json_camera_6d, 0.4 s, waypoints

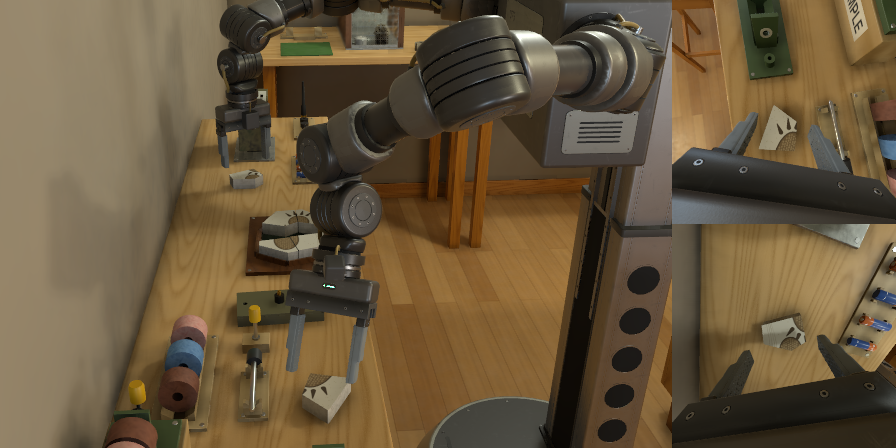R -200 -148 1634, 0 90 44, 83 -24 50, 89. L -18 186 958, -15 99 -3, -95 -13 28, 70. Camera 646, 0 -90 -43
{"right": {"position": [-0.200, -0.148, 1.634], "rotation": [-0.555, -0.361, 0.749, 0.832, -0.243, 0.499], "gripper": 0.089}, "left": {"position": [-0.018, 0.186, 0.958], "rotation": [-0.268, -0.072, -0.961, -0.952, -0.133, 0.275], "gripper": 0.070}}

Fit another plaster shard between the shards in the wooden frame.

{"right": {"position": [-0.200, -0.148, 1.635], "rotation": [-0.555, -0.361, 0.750, 0.832, -0.243, 0.499], "gripper": 0.089}, "left": {"position": [-0.018, 0.217, 0.973], "rotation": [-0.260, -0.072, -0.963, -0.955, -0.129, 0.268], "gripper": 0.070}}
